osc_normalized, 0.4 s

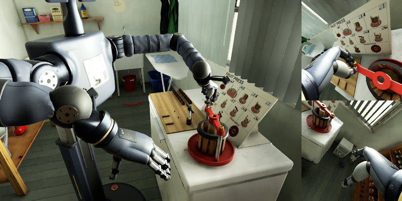R 430 -311 326, 0 0 -100, 87 50 0, 96, tips 15 -12 123, 21 106 124, 4 106 125, -13 107 122, -28 104 102. L 549 250 232, -3 2 -100, -34 -94 -1, 8, tips 15 -33 124, 24 -55 125, 5 -58 126, -10 -43 56, -22 -42 51. Base. Camera 579 -576 667, -33 82 -46, 93 35 -5

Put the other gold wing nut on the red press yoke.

[0.000, 0.000, 0.000, 0.000, 0.000, 0.000, -1.00, 0.000, 0.000, 0.000, 0.000, 0.000, 0.000, 0.000, 0.000, 0.000, 0.000, 0.000, 0.000, 0.000, 0.000, 0.000, 0.003, -0.001, -0.062, 0.000, 0.000, 0.000, 1.00, 0.000, 0.000, 0.000, 0.000, 0.000, 0.000, 0.000, 0.000, 0.000, 0.000, 0.000, 0.000, 0.000, 0.000, 0.000, 0.000, 0.000, 0.000]
